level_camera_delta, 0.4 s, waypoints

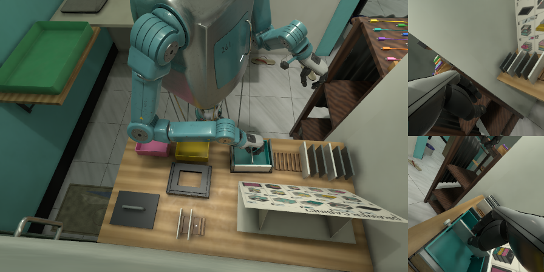R 148 803 364, 6 100 -6, 99 -5 8, 0, tips 16 40 124, 21 55 126, 3 53 125. L 374 650 571, 10 99 1, -93 9 36, 16, tips 15 -31 124, 21 -62 125, 4 -62 125. Base. Camera 878, -5 88 48, 100 6 0

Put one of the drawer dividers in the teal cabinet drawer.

R500510500500500500500t500516494i499490496m501494497 L499501500499501499501t500500500i500500500m500500500 B500501500
